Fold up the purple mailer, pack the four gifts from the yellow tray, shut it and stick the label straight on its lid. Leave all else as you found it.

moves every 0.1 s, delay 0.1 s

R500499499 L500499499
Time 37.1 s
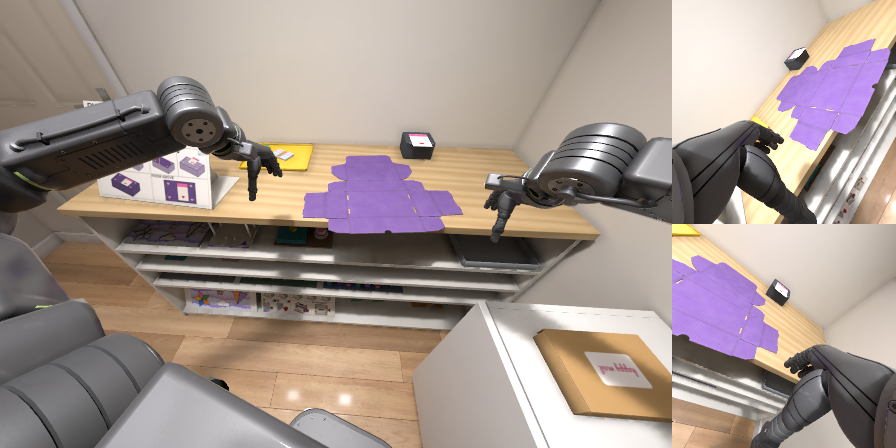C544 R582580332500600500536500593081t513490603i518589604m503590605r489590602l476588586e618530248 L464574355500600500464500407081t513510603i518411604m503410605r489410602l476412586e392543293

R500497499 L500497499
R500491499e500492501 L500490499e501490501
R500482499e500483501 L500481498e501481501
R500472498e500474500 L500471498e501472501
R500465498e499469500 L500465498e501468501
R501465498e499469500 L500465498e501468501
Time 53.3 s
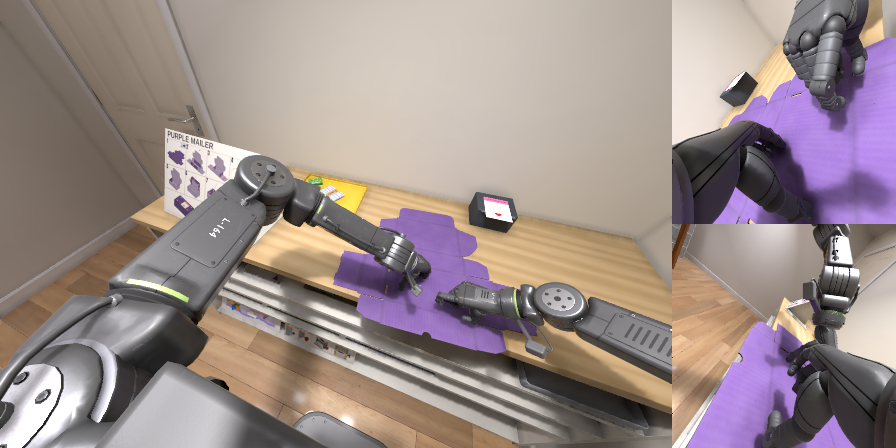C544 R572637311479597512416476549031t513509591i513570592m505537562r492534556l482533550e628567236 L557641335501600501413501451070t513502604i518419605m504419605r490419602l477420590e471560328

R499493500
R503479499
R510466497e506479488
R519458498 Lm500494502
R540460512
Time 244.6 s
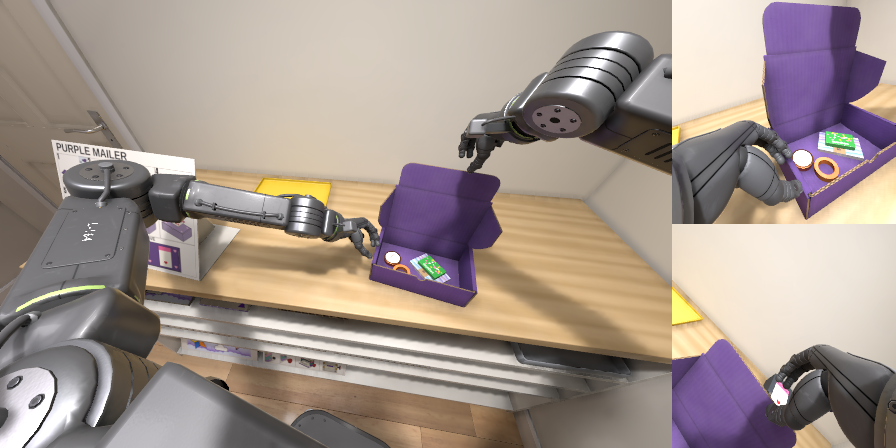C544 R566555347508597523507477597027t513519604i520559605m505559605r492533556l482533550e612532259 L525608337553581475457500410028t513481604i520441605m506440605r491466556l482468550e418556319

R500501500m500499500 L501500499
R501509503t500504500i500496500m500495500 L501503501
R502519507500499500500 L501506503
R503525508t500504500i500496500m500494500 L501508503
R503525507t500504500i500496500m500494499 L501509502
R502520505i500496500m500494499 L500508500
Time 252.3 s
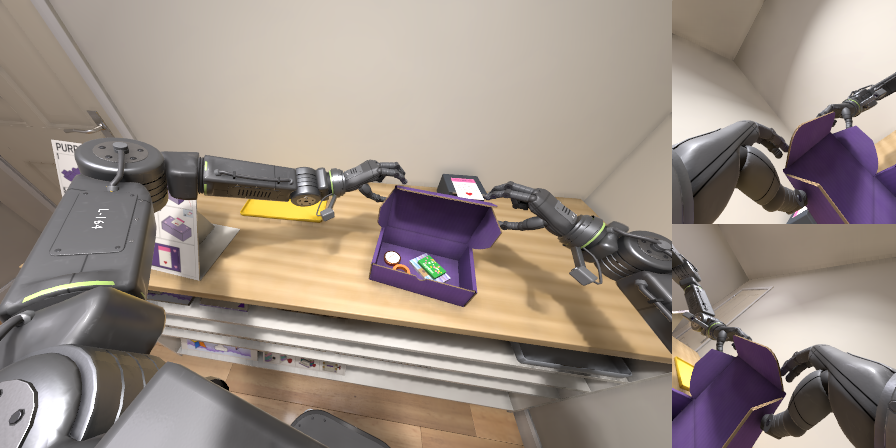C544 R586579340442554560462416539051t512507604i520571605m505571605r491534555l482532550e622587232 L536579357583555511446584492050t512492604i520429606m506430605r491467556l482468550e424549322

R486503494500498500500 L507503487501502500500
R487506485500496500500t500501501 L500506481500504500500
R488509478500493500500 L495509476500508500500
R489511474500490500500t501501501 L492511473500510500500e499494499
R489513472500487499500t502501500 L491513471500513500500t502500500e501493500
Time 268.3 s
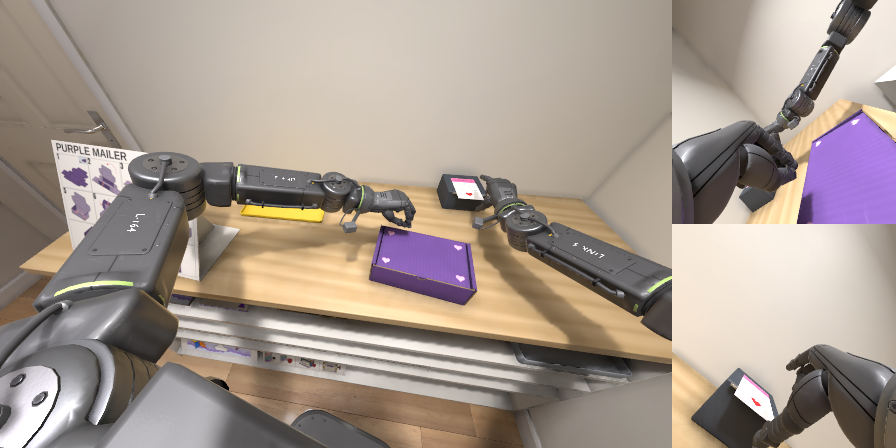C544 R607600382510567573509426567053t513496604i513586605m505537563r491533555l482533550e613567263 L547599349557582503418558496000t513465604i520458605m505459605r492465551l482466546e435557326

R501513508498500500500t500512500i500487500
R502513508498501500500t500512500i500489500
R501513507t500513500i500488500
R501513505500501500500t500501500i500496500
R500512504501500500500t500505499i500494499m501500499r500500499
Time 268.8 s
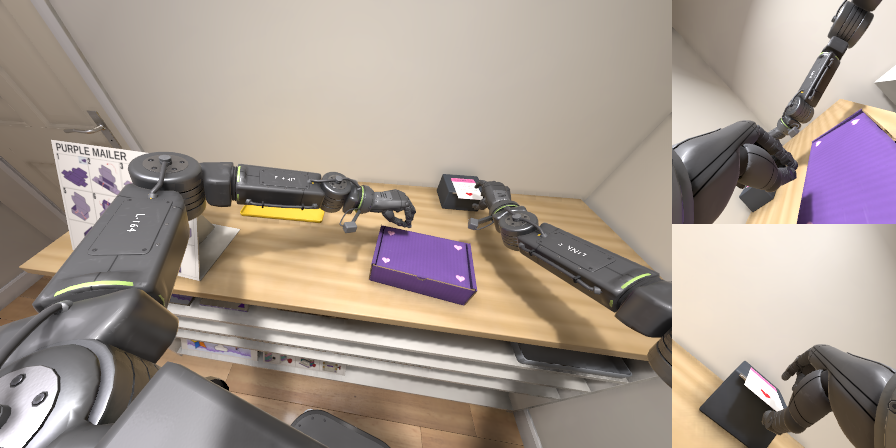C544 R608605385510569572510428568026t513513605i513567605m505537563r491533555l482533550e609571266 L547599349557582503418558496000t513465604i520458605m505459605r492465551l482466546e435557326

R500510504502500499500t500499500i500498500r501500500
R500509505507500499500t500503500i500495500e485525505
R501508506512500498500t500503500i500496500
R501507506516501498500t500501500i500499500
R501505505517501497500t501509498i501492498m500500499r499500499l500500499
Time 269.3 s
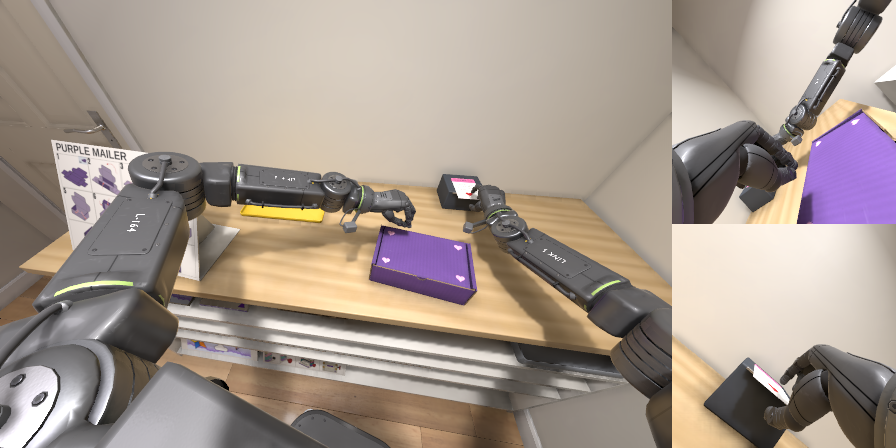C544 R608609388511565575509424564019t513517604i513560605m506537562r492533555l482533550e605578268 L547599349557582503418558496000t513465604i520458605m505459605r492465551l482466546e435557326

R500504503516500498500t500501500i500499500m499500501r499500500l500499500
R499502502514499498500t500504500i500496500m499500500
R498500501510499498500t500510498i501491498m500500498r500501498l501500499
Rt500502500i500499500m500500501r500501500l501500500
Rt499497501i499504501m500500501r500500501
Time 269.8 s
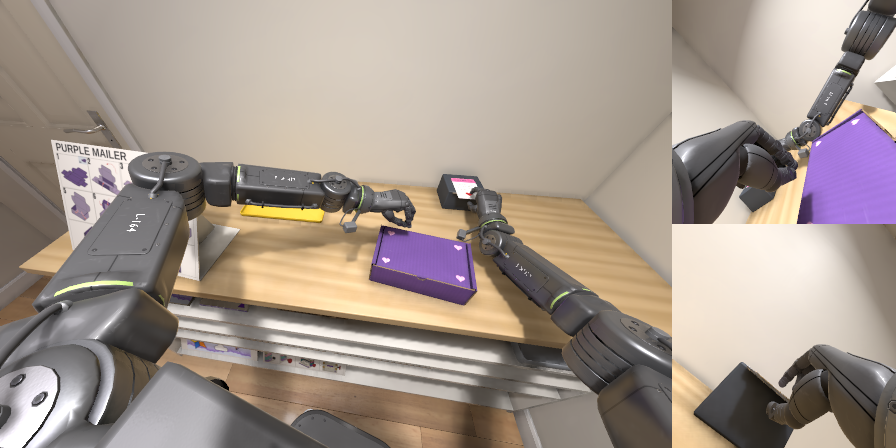C544 R609611390512549586507413549009t513523604i513554604m505536561r491534555l482532549e597585271 L547599349557582503418558496000t513465604i520458605m505459605r492465551l482466546e435557326

Rl500500501
Rt500496501
R499499497
hold
hold
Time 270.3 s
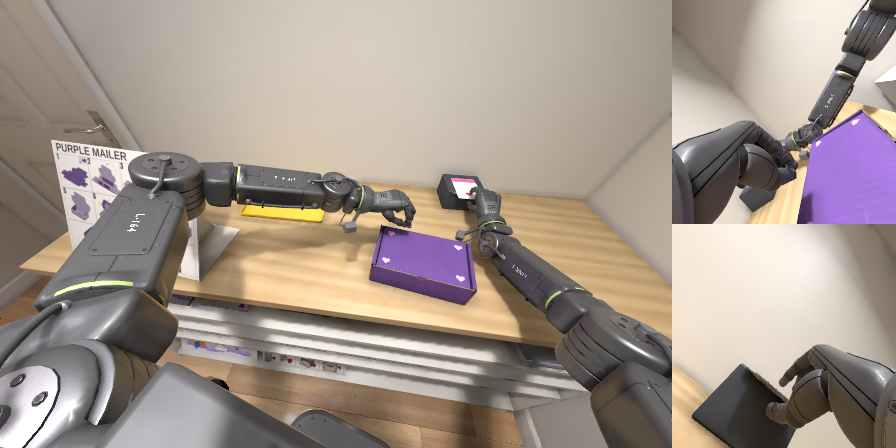C544 R609611391513547587506412547014t513521605i513558605m505536562r491534556l482533550e596586272 L547599349557582503418558496000t513465604i520458605m505459605r492465551l482466546e435557326

hold
Rt500505500i500497500
Rt500507500i500495500
Ri500494500
Rt500505500i501494500
Rt500505500i501494500
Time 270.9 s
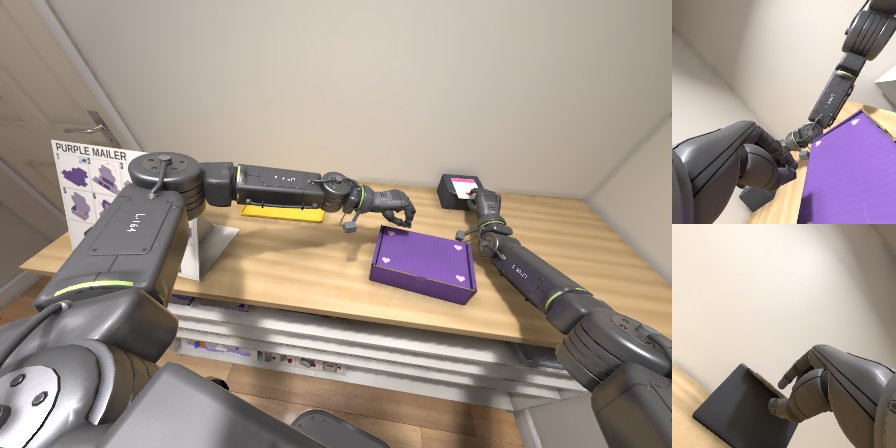C544 R609611391513547587506412547005t513527605i513553606m505536562r491534556l482533550e596586272 L547599349557582503418558496000t513465604i520458605m505459605r492465551l482466546e435557326

Rt500505500i501494500
Rt500505500i501494500
Rt500505500i500497500
Rt500504499i500498499
Rt500504498i501493497m500500499r500500499l500500499
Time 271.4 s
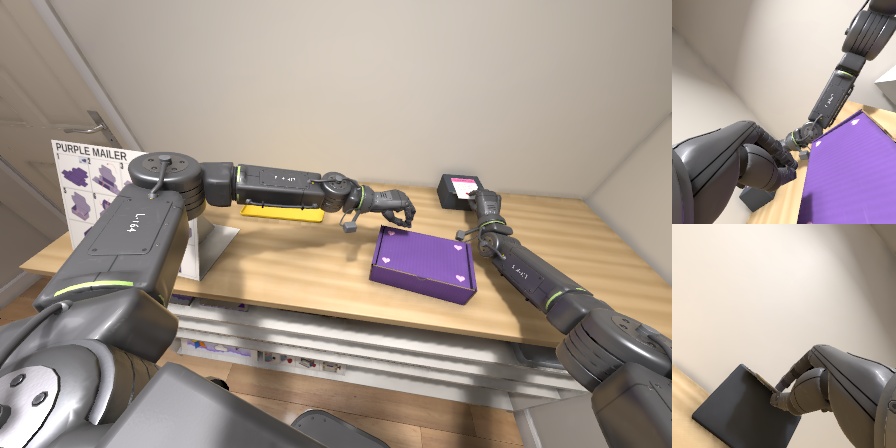C544 R609611391513547587506412547000t513533605i514548606m505536562r491534556l482533550e596586272 L547599349558582503418558496000t513465604i520458605m505459605r492465551l482466546e435557326

Rt500505498i501491497m500500497r500500497l500500498
Rt500505498
Rm500500497l501500498
Rm500500497r500500498l501501498
Rr500500498
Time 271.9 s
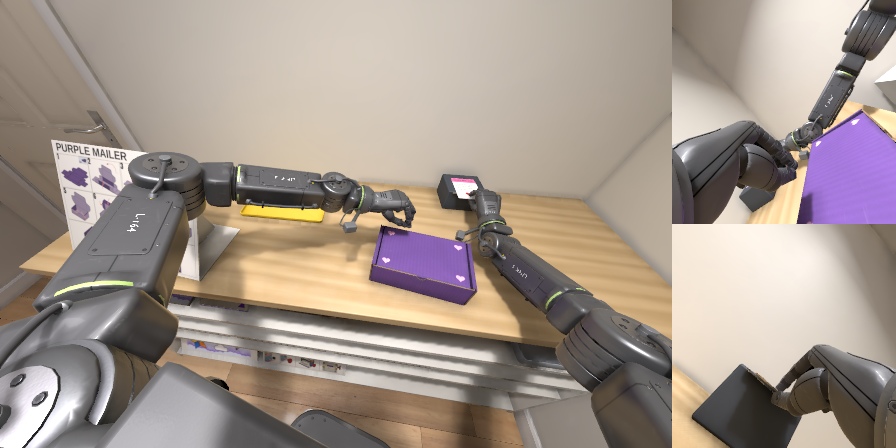C544 R609611391513547587506412546000t513535604i513547606m505537559r491533553l482533548e596586272 L547599349558582503418558496000t513465604i520458605m505459605r492465551l482466546e435557326

R499498498m500500498l500500498
R499494498
R499488499m500500499r500501499l500501499
R499481500
R500474500 L501499501
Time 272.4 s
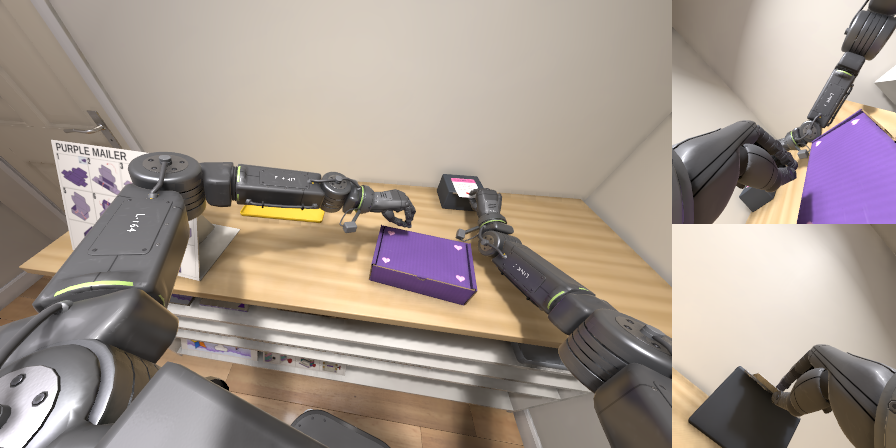C544 R609609391513547587506412547000t513535604i514546606m505537556r492534551l482534545e597585271 L547599349557582503418558496000t513465604i520458605m505459605r492465551l482466546e435557326

R499463499 L507499514
R498454495 L515499528
R494445488501501501500 L521499540
R487444480e530486479 L524499544500500500500
R473455466502503501500e533486472 L520500537
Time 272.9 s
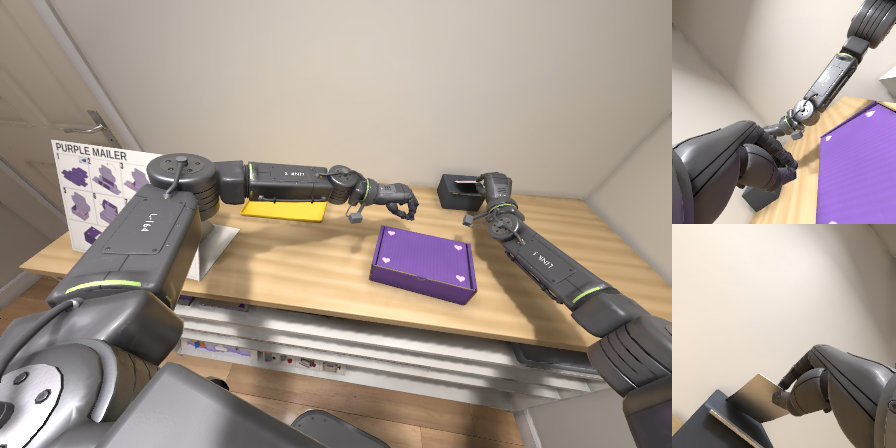C544 R608595390513547587507412547000t512535604i514544605m505537556r492534550l482534545e603582268 L551599358557582502418557497000t513465604i520458605m505459605r492465551l482466546e440558327

R459472452501505502500e532489469 L514499526
R449488442500507502500e526497469 L508499514
R444497438499508503500t502505499i501496499r500501499e518504474
R443501437499509503500e511508480
R443502437500509503500e504512487
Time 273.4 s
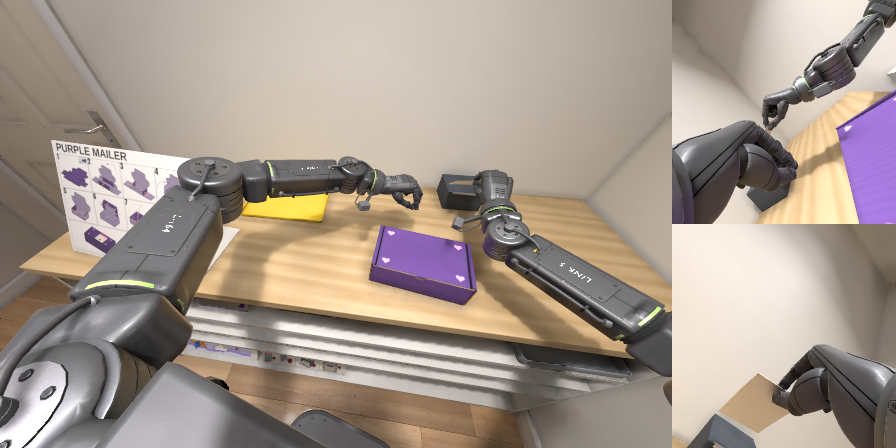C544 R593585372519546587513411544000t513535604i514544605m505537556r492535550l482534545e614579256 L555599367557582502418557497000t513465604i520458605m505459605r492465551l482466546e450560329

R443501437500509503500
R445501439501508503500e491527495
R456500452501507502500e489530496
R470500467e488527498
R485499482500503501500
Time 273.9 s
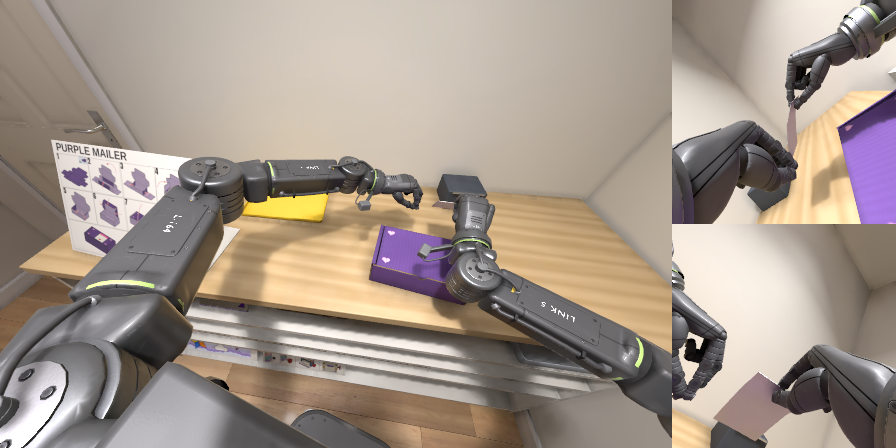C544 R573585350526547585520412542000t513535604i514545606m505537556r492535550l482535545e614586252 L556599367557582502418557497000t513465604i520458605m505459605r492465551l482466546e450560329

hold
R497500496
hold
hold
hold
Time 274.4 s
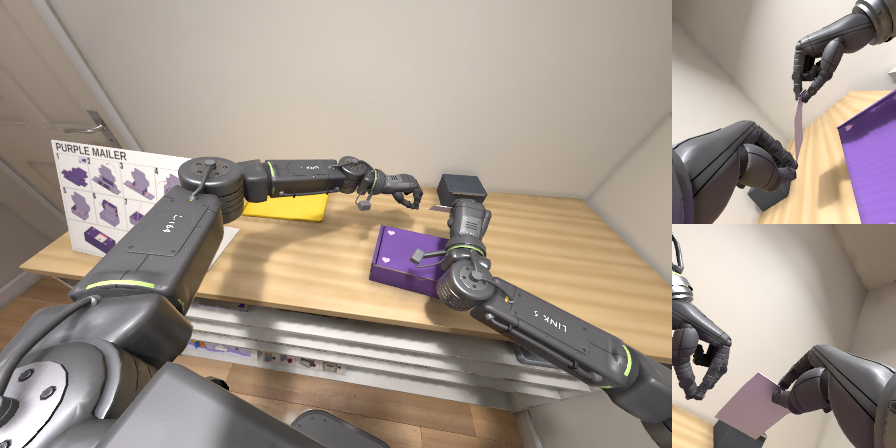C544 R570585347527547584522412542000t513535604i514545606m505537556r492535550l482535545e613590252 L556599367557582502418557497000t513465604i520458605m505459605r492465551l482466546e450560329

B499500500
R500499499 B490502500
B476505500
B462507500
B457508500
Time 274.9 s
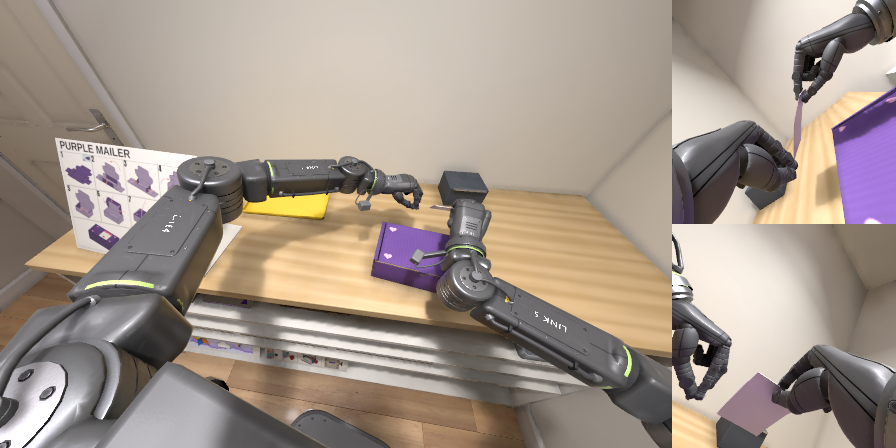C544 R570586346527548584522412543000t513536604i514545606m505537556r492535550l482535545e612589251 L555599366557582502418557496000t513465604i520458605m505459605r492465551l482466546e449560328

L497497496 B461507500
B476504500
hold
hold
hold
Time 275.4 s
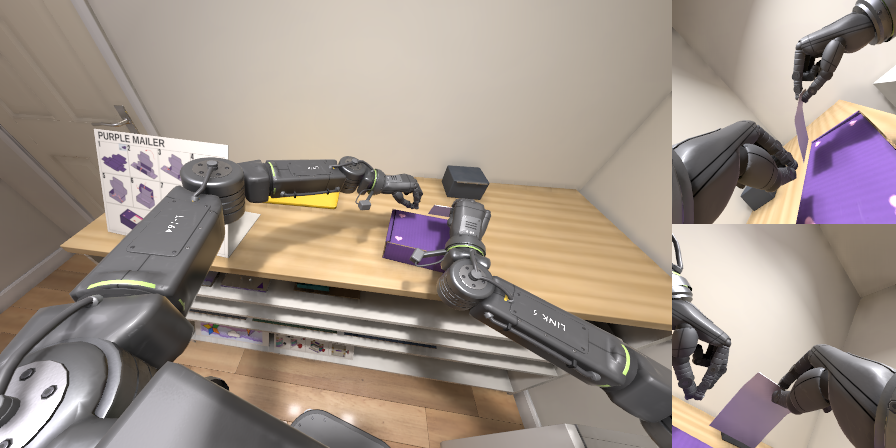C544 R571585348527547584522412542000t513536604i514545606m505537556r492535550l482535545e613590253 L556599368558582503418558497000t513465604i520458605m505459605r492465551l482466546e451561330

hold
hold
hold
hold
hold
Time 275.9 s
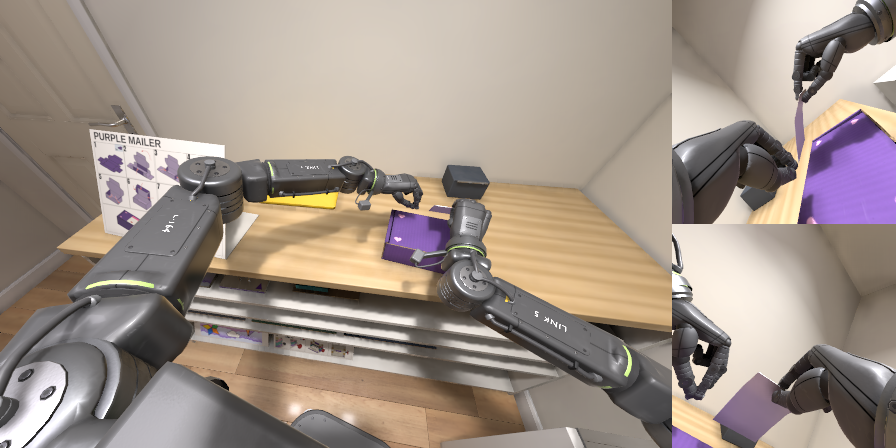C544 R571585347527547584522412542000t513536604i514545606m505537556r492535550l482534545e613590252 L556598367557582503418558497000t513465604i520458605m505459605r492465551l482466546e450560329

hold
hold
hold
R499510497501501501500e495512497
R499521496501502502500e491522493
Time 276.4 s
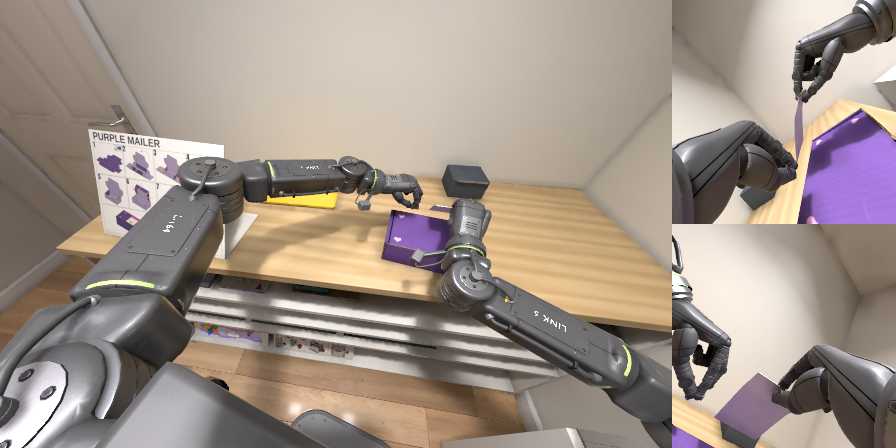C544 R570585347527547584522412542000t513536604i514545606m505537556r492535550l482535545e613590252 L556599367557582502418557497000t513465604i520458605m505459605r492465551l482466546e450560329

R499525496e489526491
R499522496e490523491 L501499498
R498517495e492519491 L509496494
R498515494500500501500e493517491 L519493490
R497515492e492519488 L528492487
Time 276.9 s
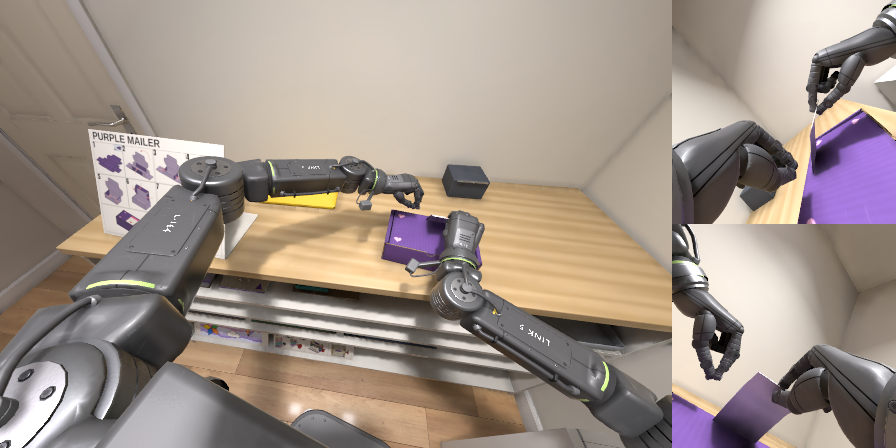C544 R570593346527547584524412541000t513536604i514545606m505537556r492535550l482535545e610597249 L557598366557582502418558496000t513465604i520458605m505459605r492465551l482466546e450560329

R497517490e490522485 L532493487
R497519489e488524483 L534498487
R497520489e488524483 L534504487
R497519491e490519485 L529513489
R497518493 L521520491
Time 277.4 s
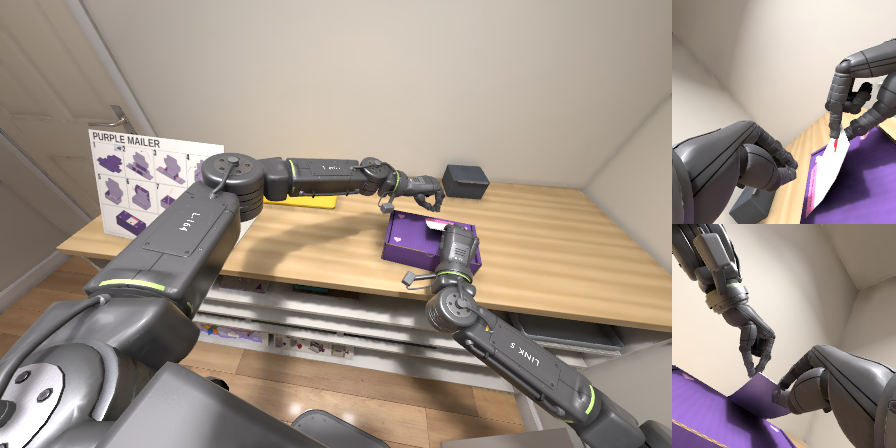C544 R569600342527547584525412541000t513536604i514545606m505537556r492535550l482535545e606605243 L569598362557582502418557497000t513465604i520458605m505459605r492465551l482466546e460559329

R498513495 L512524495
R498509497 L506525497
R499504498 L502522499
L500517499
L499512499
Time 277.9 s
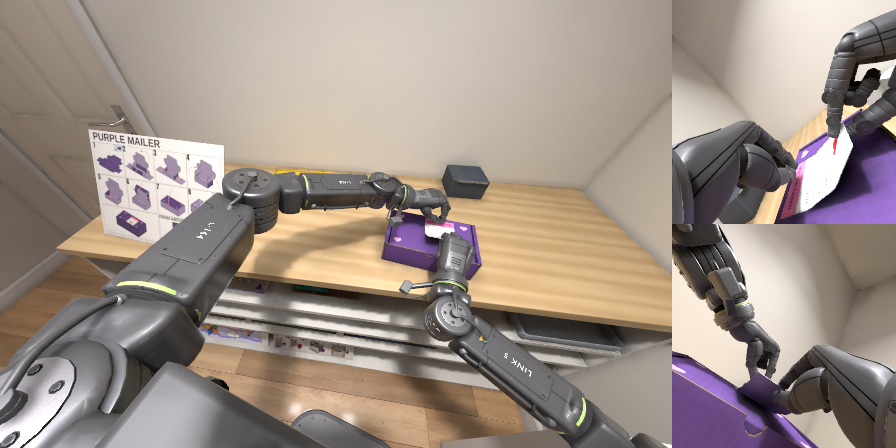C544 R569605341527547584525412541000t513536604i514545606m505537556r492535550l482535545e604609240 L574606361557582502418557497000t513465604i520458605m505459605r492465551l482466546e465565328

L499508498
L499505498
L499504499
Rt502504498i500495498 Lt501490497i498506498m500505498
Lt502484493i497510496m499509495r500500499l500500499
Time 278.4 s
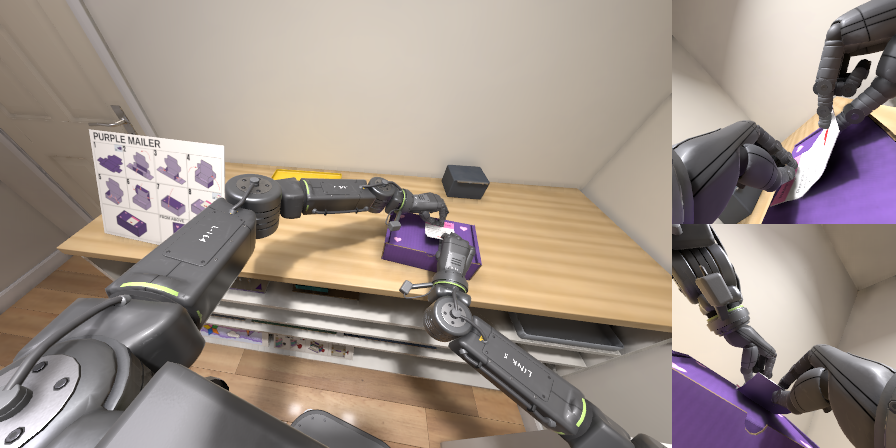C544 R569605341527547584525412541000t513535604i514545606m505537556r492535550l482535545e604609240 L574609361558582502418558496000t513463603i520458606m505458605r492465551l482466546e466568328

Lt502483492i497511495m499510494r500500498l500500498
L501502499
Lt501493496i498507497m500505497r500500498l500499498
Lt501498500i498503499m501503500r500499498
R500499499499500500500t501504499i500497499 Lr500499500l500500501
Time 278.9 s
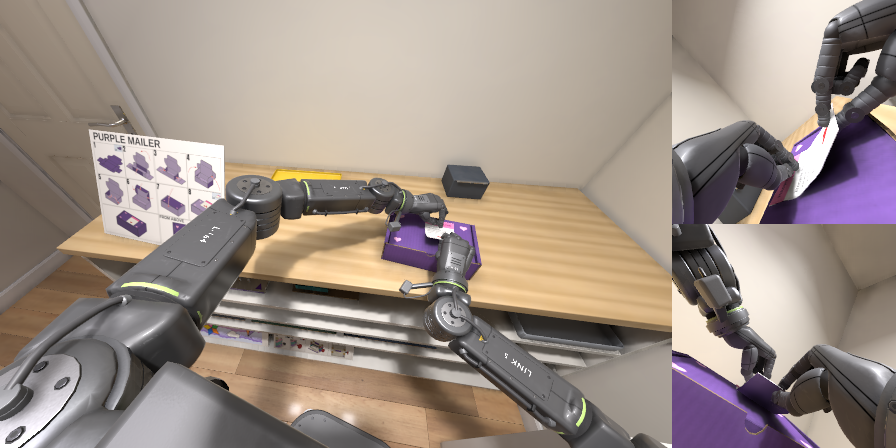C544 R569605341527547584525412541000t514535604i514544605m505537556r492535550l482535545e604609240 L574610361558582503418558497000t513461602i521460605m504461604r492465549l482465544e466568328

R500497500493499502500t501501500i500499500 Lr500500502l501501502
R501494502486498504500t500499500i500501500 Lt500497499m500503499r500501503l501501503
R501493503480497506500t500498500i500501500 Lr500501503
R501493503476496507500t500498500i500502500e511481515 L500503499
R501494502475496507500t500497500i500503500e511479516 L500504499
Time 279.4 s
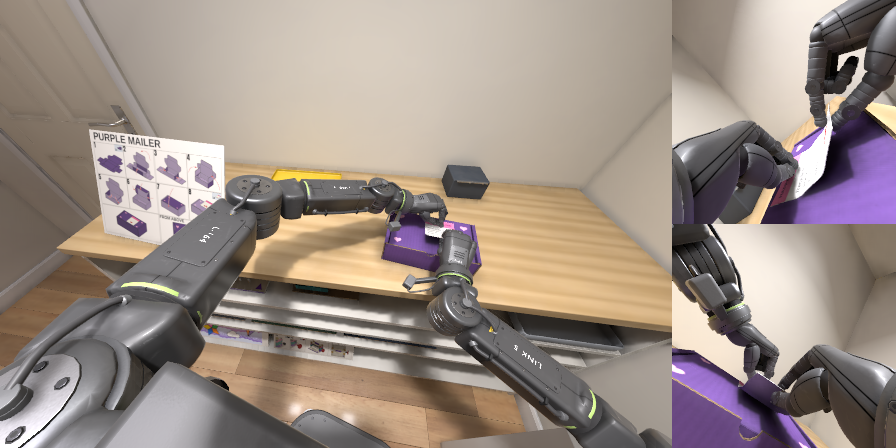C544 R569604342523559577528420553000t514533604i514545605m505537556r492535550l482535545e605607241 L574609361558582503418558497000t513461603i521459605m505460605r492465551l482466546e466568328

R500495502474496507500t500494500i499507500m500500501r500500501l500500501e510478518 L500505499l500501501
R501497502474496507500t500491500i499507500m500500502l500499502e507478518
R500498502474496506500t499491500m500501503r500500502l500499503
R500498501474495506500t499492500m500501503l500499502
R499498499475495506500m500500502r500500502l501499502
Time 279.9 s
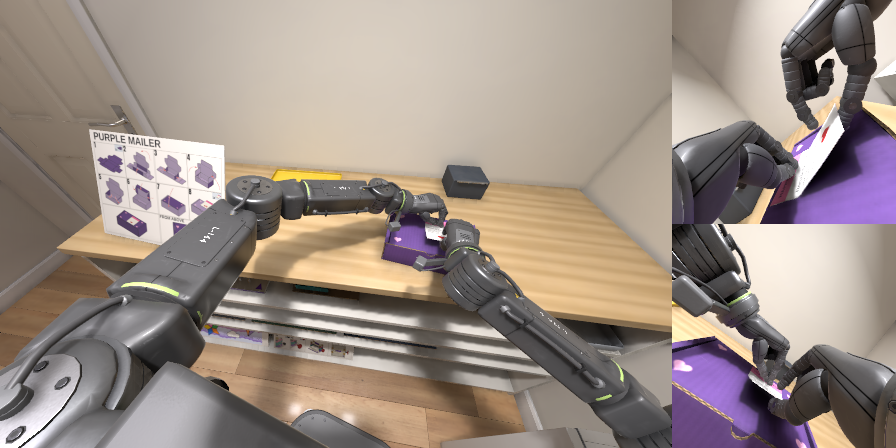C544 R569604343514583554530445578007t513525604i513552605m505537559r492535551l482534547e609600248 L574609361558582503419558497000t514461603i521459605m505460605r492465552l482467547e466569328

R498497496482496504500t500498500i500501500m500500502l501499502e507477514
R497498493489498503500t500502500r500500502l500500501e511475509
R496499489t500504500m500500502l500500501e516469505
R496498486e519464502
R496494483r500499501e520454503
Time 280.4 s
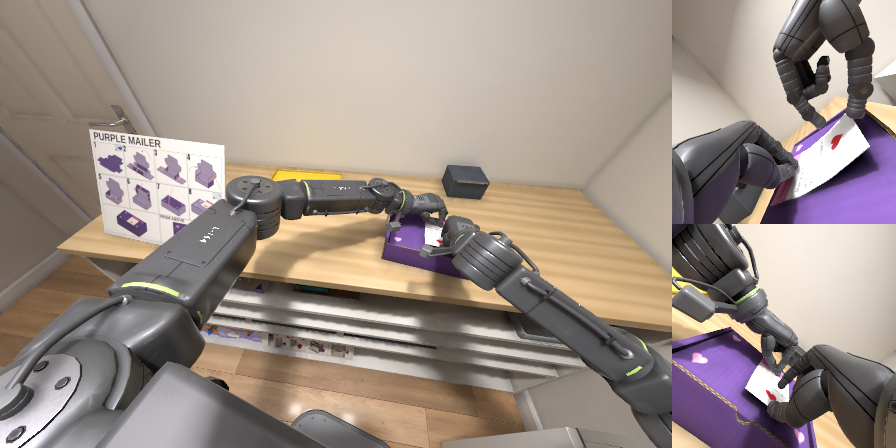C544 R568604340508592537529462588009t513524604i513554605m505537561r492535554l482533549e612591253 L574609361558582503419558497000t514461603i521459605m505460605r492465552l482467547e466569328

R496490482e519445504
R497482485e516442505
R498477489r500499501e511446505
R500480493e507460503
Rr500500501
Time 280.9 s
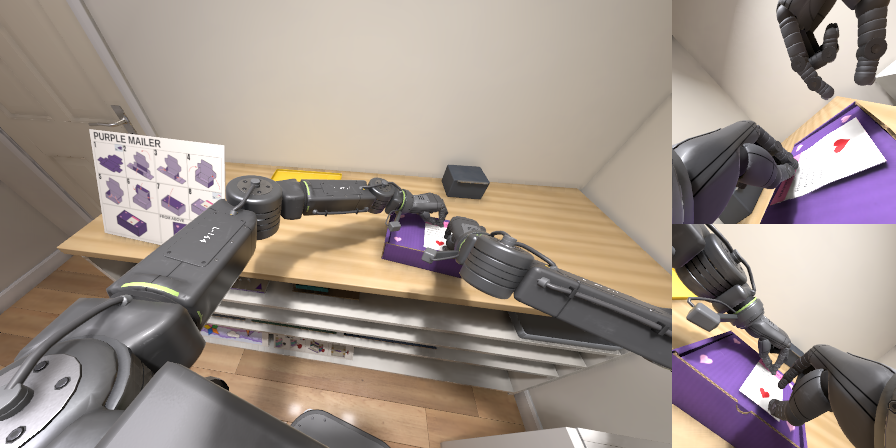C544 R567598335508592537529462588008t513525604i513554605m505537562r492534555l482533550e619572254 L574609361558582503419558497000t514461603i521459605m505460605r492465552l482467547e466569328

R500495498
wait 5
R501500500
hold
hold
hold
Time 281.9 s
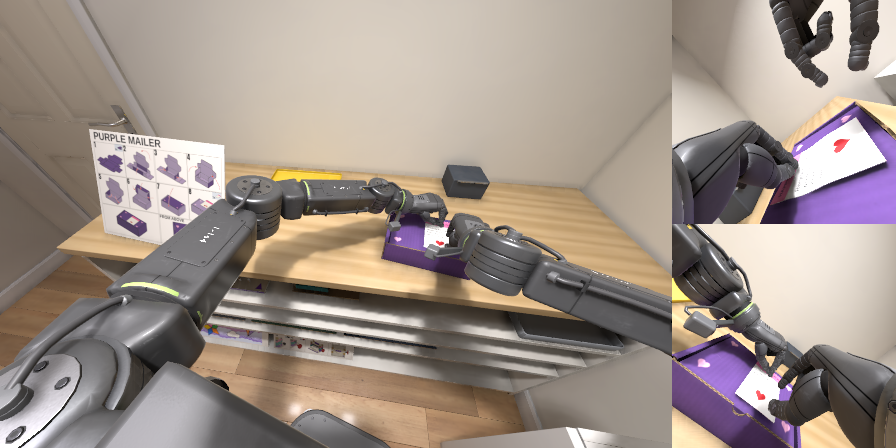C544 R567596334508593537529463588008t513525604i513554605m505537562r492534556l482533550e620566254 L574609361558582503419558497000t514461603i521459605m505460605r492465552l482467547e466568328

hold
Rt512503501i499510501m500499505r500500501
Rt532519493i499534497m499507526r500498512l501498504
Rt541535481i505554486m497543543r497520539l497506524
Rt531546468i508552478m497581526r494563540l490536537
Rt504547462i507530483m500580500r494588511l481564521
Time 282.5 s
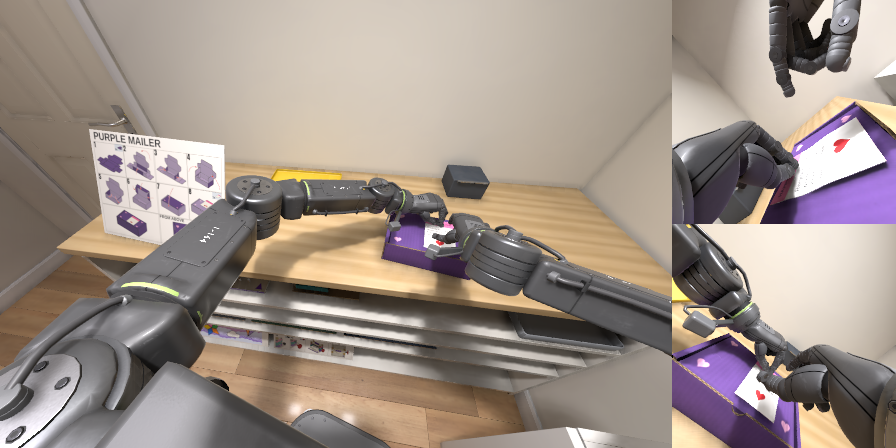C544 R567596334508593537529463588017t551547594i514596600m503558601r491539584l484534565e620566254 L574609361558582503419558497000t514461603i521459605m505460605r492465552l482467547e466568328

Rt493531474i506512490l486563498
Ri503507493l495536488
Rt495505496i502505495m500508492r500508492l500513490 Lt499498499m499503499
Rt496502500l501505495 L499503499t500498499
L493493500500501501500m500503498
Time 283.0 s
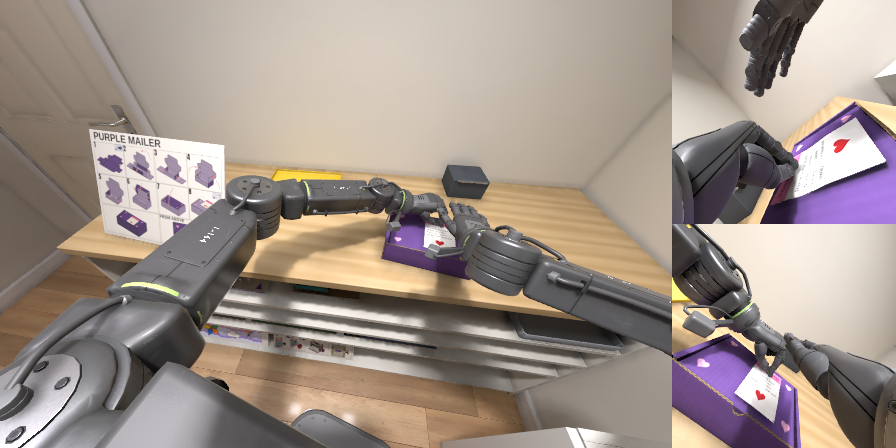C544 R567596334508593537529463588024t549586562i522620582m504626588r485621583l466600575e620566254 L574609361558582503419558497000t513461603i521459605m505460605r492465552l482467547e466568328

R501501500499498500500t498500501 L484482501500502501500
R502508504496487499500t499500500 L463479501500505500500t500497499
R504516508493473499500 L442482500500509500500i498503499m500502499r500500501
R506525512490462499500 L426490500500511500500m499502499
R507531516490458500500 L421496501500512500500t500494498i498504498m499502498r499500500
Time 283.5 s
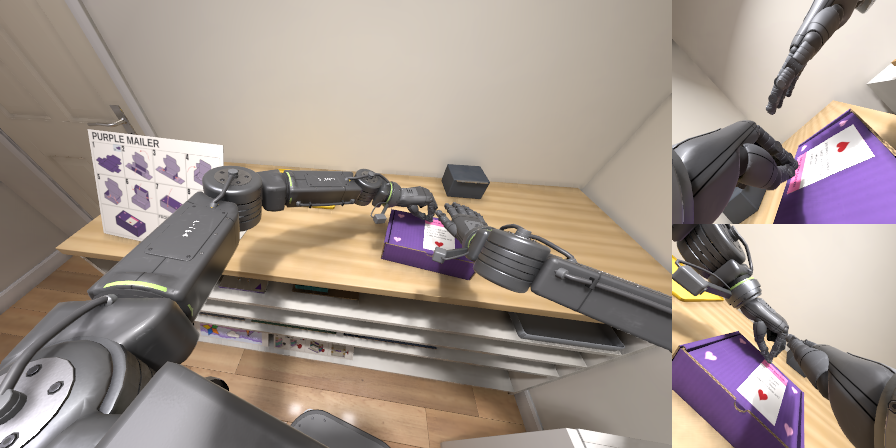C544 R567600335504595532515467593025t546587563i522620582m503628586r486621582l467603572e621566252 L562604361557582500418557501000t513462603i521459605m506460605r492465553l482467547e457564329

R506540524493466501500e500499500 L432507502499511500500t501492497i498505498m499504498r500500499
R503547529496477501500 L447516501499509500500t501491496i498507497m500504497r500500499l500499499
R501545524 L467521500t501490496i497507497m500505497r500500499
R500537514 L482521500t501493497i498506498m500503498r500500498l500500498
R500526505 L492514499t499501500i499501499m499500500r500500498l500500498
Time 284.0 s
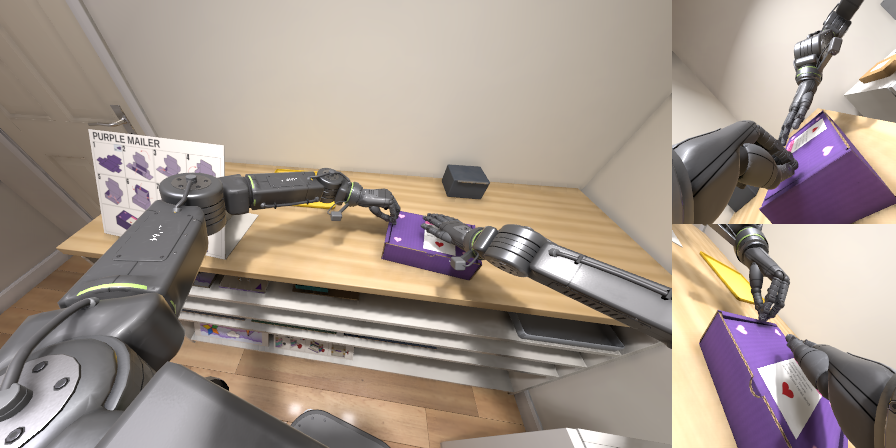C544 R569616344494597523480476595025t546587563i522620582m503628586r486621582l467603572e621566251 L541608361557582493419558510000t513461603i520458605m506460604r492465552l482466547e440566327

R503517500 Ll500499498
R515510495 Lt500499499i498506498m499504499l500499500
R530506491 L499506499i498506498r500500501l501500502
R543505486499500500500 Lr500500502
R546503483m499498503r499499502
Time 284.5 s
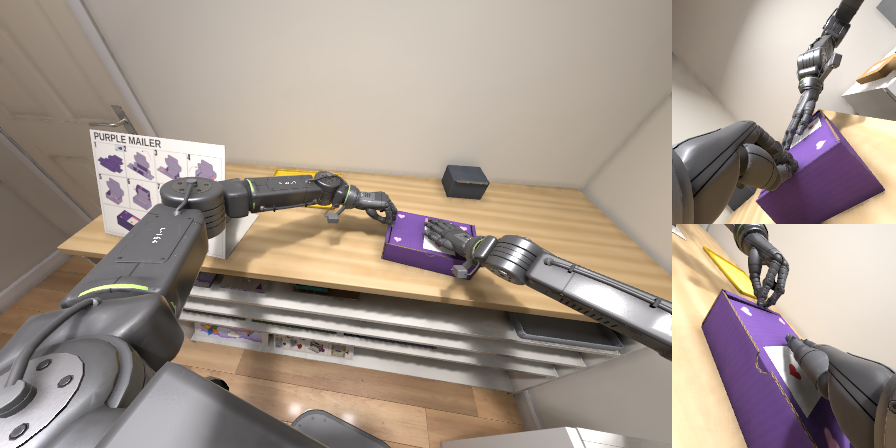C544 R573621344493597524479475594027t546587563i523621580m505631583r486623580l467603572e621570250 L540610362558581493419558511000t513460602i521459605m504458605r492466551l482466546e440568327

R534503478r498499502 Lt501498500
R517502475m498496505r498497503 Lr500500501
R501502473m498495506r498498502e508496480
R490502474i500498502e505498486
R476502484i500498502r500497503e499505500
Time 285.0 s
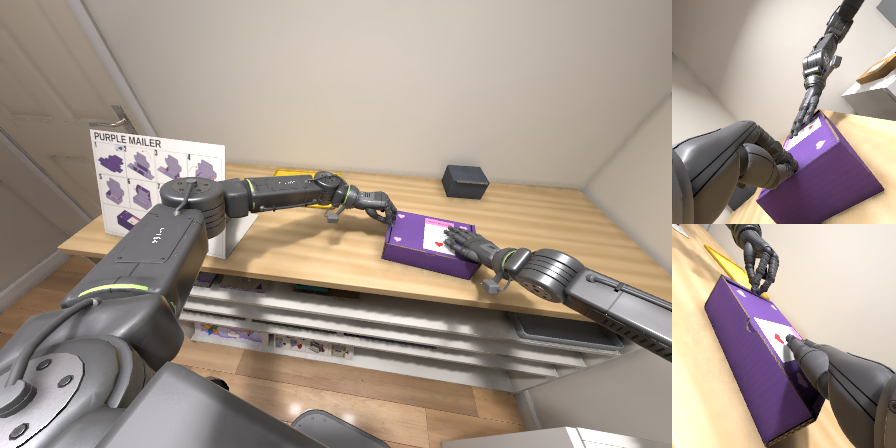C544 R583621335493597525479475594027t546587563i522622580m503631583r484623580l467603572e626568240 L540610362558581493419558511000t513460602i521459605m504458606r492466552l482466547e440568327

R462502497i500498502m501495506r501497504e493509516
R450502508
R447502511i501498502m502494506r502497504
R455503501m503494506r502497503
R468503488i501498502m503494506r502497503
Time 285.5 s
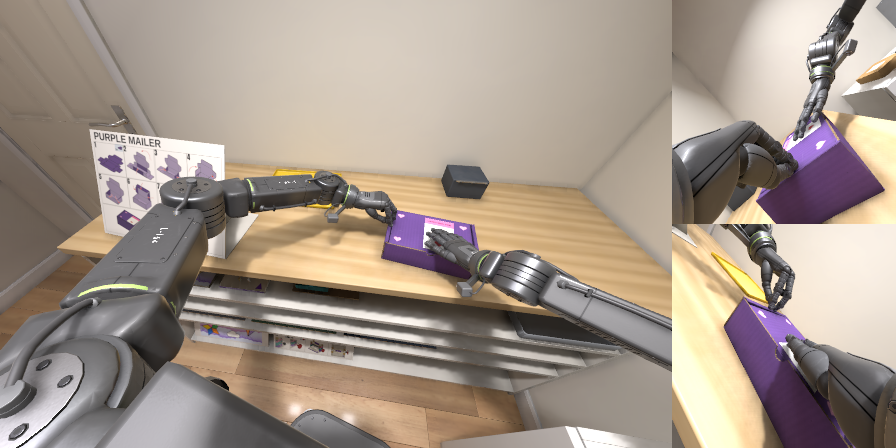C544 R568621335493597525480474595025t546587563i522620582m501630584r484622582l467603572e624570244 L540610362557582493419558511000t513460602i521459605m504458606r492466552l482466547e440568327

R479503477i501499501m504494507r503498503
R489503471m504494507
R508503471m503494507r502497503
R528502474m503494507r501495505
R545502477e517483458
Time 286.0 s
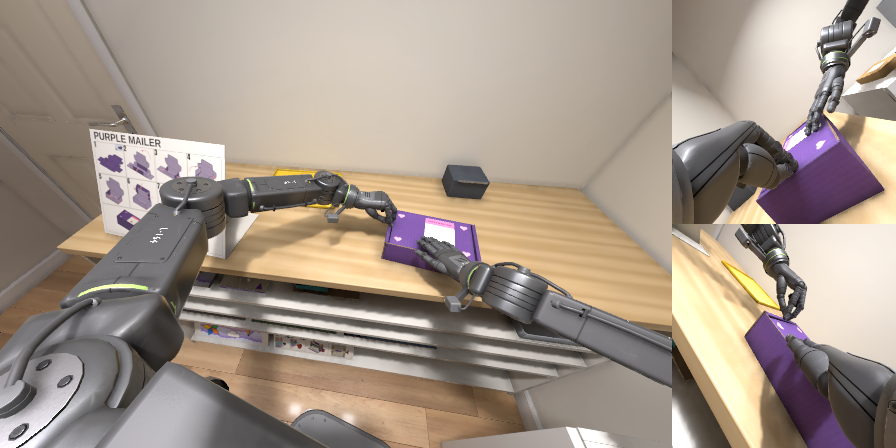C544 R564621327493597525479474594025t546587563i523619582m506629585r487622582l467603572e624573243 L540609362558581493419558511000t513459602i521459605m504457606r492466552l482466547e440568327

R551502479i499500500r499498502e515481458
R541503485m499494506
Ri499500501m498494506r498499501
Ri500501499
Rr498499501
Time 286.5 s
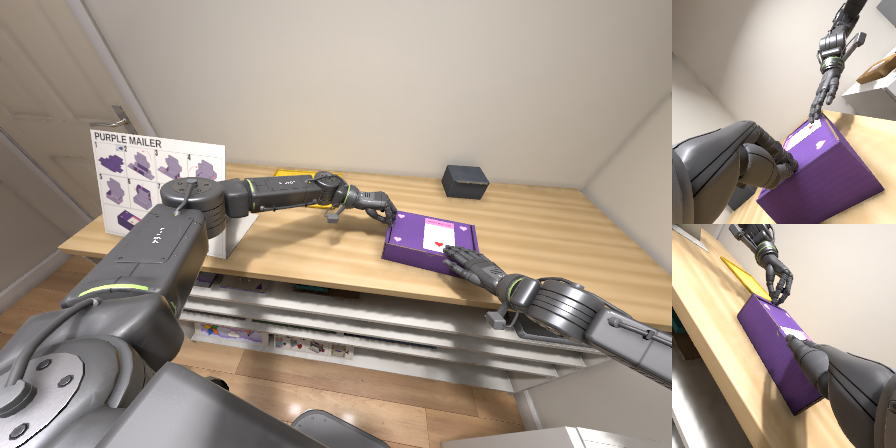C544 R578621321493597525478474594025t546587563i523620582m509629585r487621583l467603572e629568229 L540610362558581493419558511000t513460602i521459605m504458606r492466552l482466547e440568327

Rm497494506r498499501
R502502499m496494506
R502500499m495494507r498499501 L500503499t501500500l500500501
R501487497499500500500m494494507 L499490498500500500500t500509502i501495501m501495500r500500501
R502471493500500500500m494494507 L494474495t500528504i502478503m501481502r500500502l500500501
R504455478m493494505r500500499 L481456487t501536504i500465501m501465501l500501502
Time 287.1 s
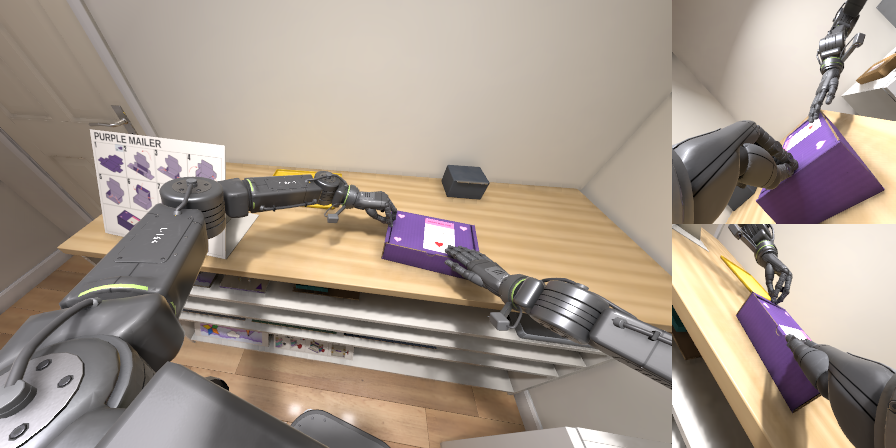C544 R578620320493597524478475594025t546587563i523620581m507628586r485621583l467603572e629568228 L540610362557582493419558511000t513460602i521458605m504458605r492466553l482466548e440568327

R507445461m497501499r501501499 L466442477t500535500i500464499m500471500r500500502l500501502
R510441447m501505495 L454437469i498479498m500479498
R511442444m503505495 L451438466i499487497r500501501
R509455455 L460452472i500491497
R506470469m501501498 L473468481t500501500i500492497
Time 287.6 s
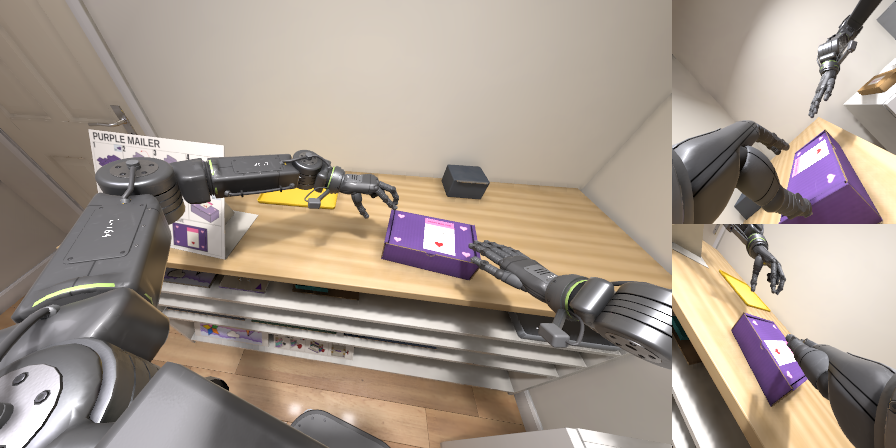C544 R582601307493597525479474594024t546587563i523620581m503627587r485622582l467603572e631559212 L528590354558582494419558511066t513501605i520425608m505421606r492466555l482467550e423556322

R503484484 L486484490i500494498
L494493496i500495498
Li500496498
Li500496498
hold
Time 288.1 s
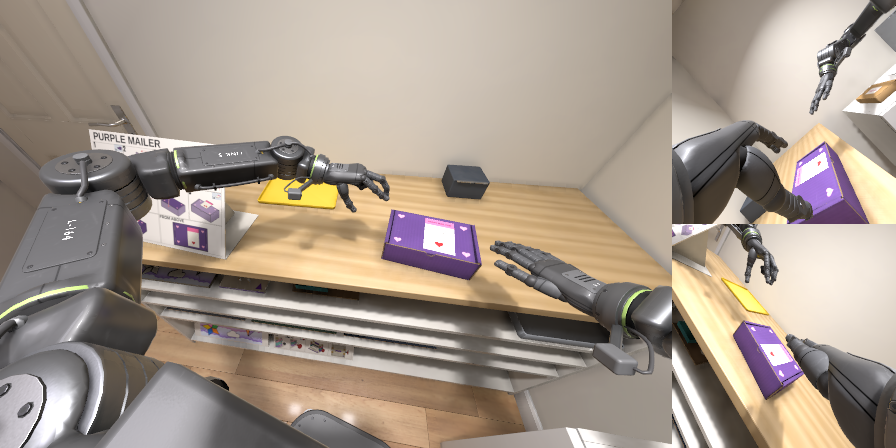C544 R583594300493597525478474594025t546587563i523620581m504628586r485622582l467603572e630557203 L522582350558581493419558511070t513502605i520420607m505419605r492467556l482467550e416552318

hold
hold
hold
hold
L500500499
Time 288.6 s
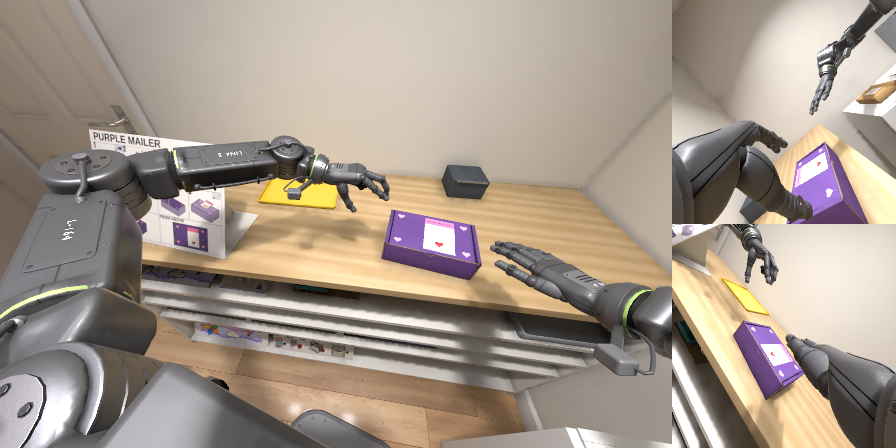C544 R583593300493597524478475594025t546587563i523620581m504628585r485622582l467603572e630557203 L521582350558581493419558511070t513502605i519420607m505419605r492467556l482467550e416552318

hold
hold
hold
hold
hold
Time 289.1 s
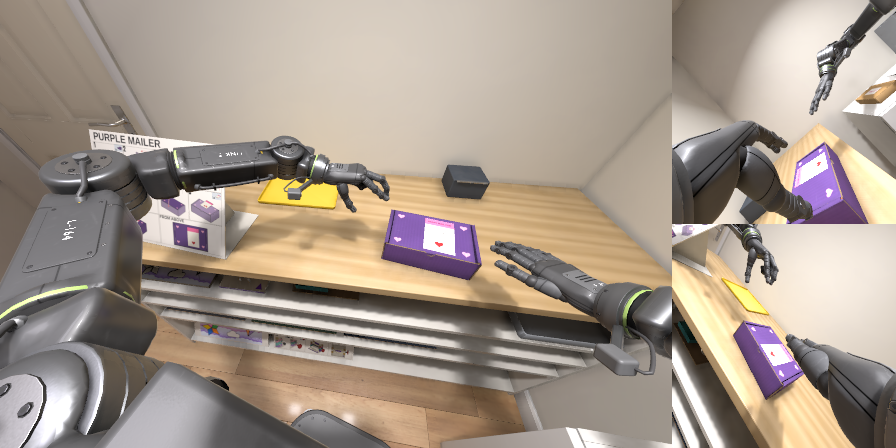C544 R583593300493597524478475594025t546587563i523620581m504628585r485622582l467603572e630557203 L522582350558581493419558511070t513502605i519420607m505419605r492467556l482467550e416552318

done
